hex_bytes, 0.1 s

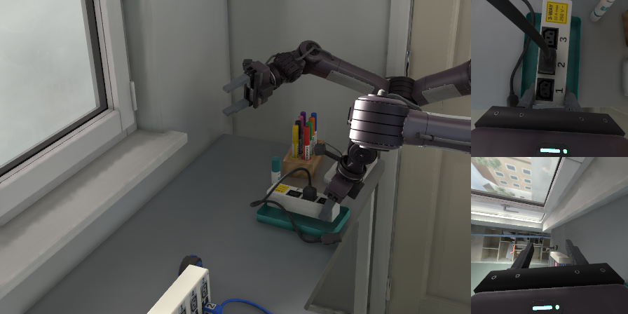R -41 620 1534, -75 16 -64, -6 95 30, 64. L 197 861 1389, -33 92 21, 50 -1 87, 50. Camera 1690, -2 45 89, 100 4 0

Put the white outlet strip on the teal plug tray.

80080080080080080069F7E1805841800800800A32
